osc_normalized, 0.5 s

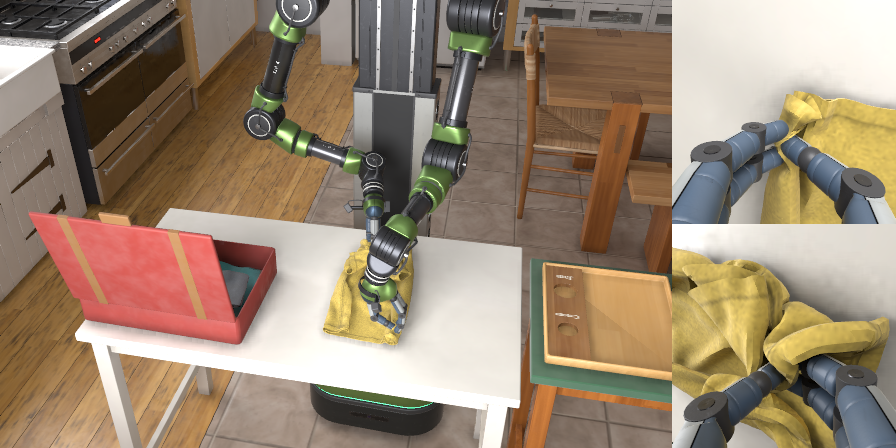R 248 8 36, 46 11 -88, -85 -22 -47, 0, tips 0 -4 145, 12 3 146, -12 4 148. L 554 121 36, 0 38 -93, 5 -92 -38, 0, tips 0 6 146, 12 -5 148, -12 -6 147. Base. Camera 1870 318 1232, -80 -21 -56, -24 97 -1

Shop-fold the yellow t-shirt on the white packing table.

[0.000, 0.000, 0.000, 0.000, 0.000, 0.000, 1.00, 0.000, 0.000, 0.000, 0.000, 0.000, 0.000, 0.000, 0.000, 0.000, 0.006, -0.134, 0.036, 0.335, 0.016, -0.027, 1.00, 0.000, 0.000, 0.000, 0.000, 0.000, 0.000, 0.000, 0.000, 0.000, 0.000, 0.000, 0.000]
